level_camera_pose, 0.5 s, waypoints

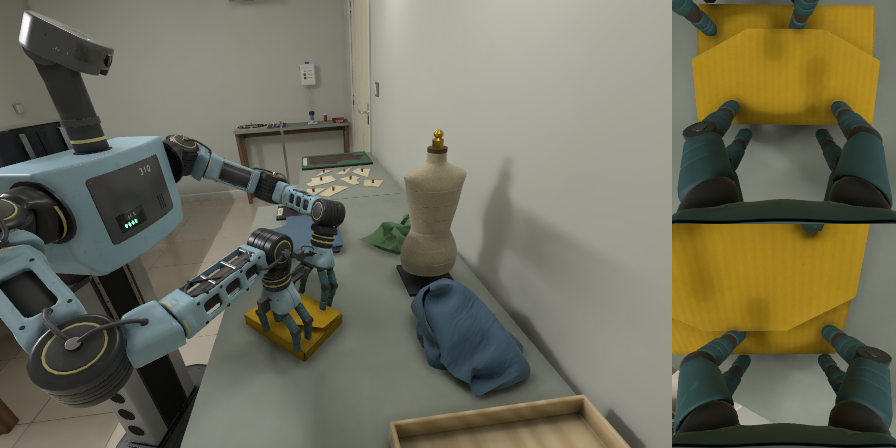R -144 519 506, 1 100 1, 80 0 -60, 79, tips 17 -48 131, 19 47 131, -19 48 131, -19 -48 131. L -98 522 627, -26 90 -35, -80 0 60, 97, tips 19 58 133, 19 -55 133, -19 -47 135, -19 47 135. Base. Camera 564, -3 45 89, 100 6 0
R464630377501600501580500440079t500500500i500500500m500500500r500500500 L476630407474590465420500560097t500500500i500500500m500500500r500500500 B500500500

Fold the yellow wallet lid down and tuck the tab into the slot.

R464630377500600500579500439079t503500501i500501500 L475632407473590465420500560103t500503499i500497499m500487498r500513498
